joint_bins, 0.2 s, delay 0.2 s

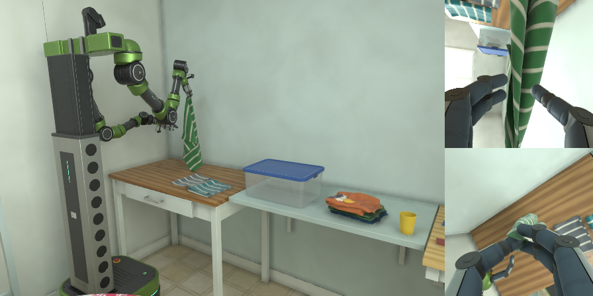R joints -6 43 114 27 -105 139, 662 -124 1319, 43 -6 -90, -49 -85 -18, 0, tips 0 -3 140, 12 6 145, -12 5 144. L joints -2 12 94 54 -49 -154, 640 8 1096, 14 -95 -29, 99 15 -1, 30, tips 0 24 145, 12 -23 147, -12 -23 146. Torso joints 718. Base. Camera -1059 -1561 1400, 81 55 -20, 56 -83 -2

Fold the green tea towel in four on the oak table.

129 126 127 132 126 120 0 128 128 128 128 128 128 128 128 128 128 128 125 131 130 124 61 128 128 128 128 128 128 128 128 128 128 128 128 128
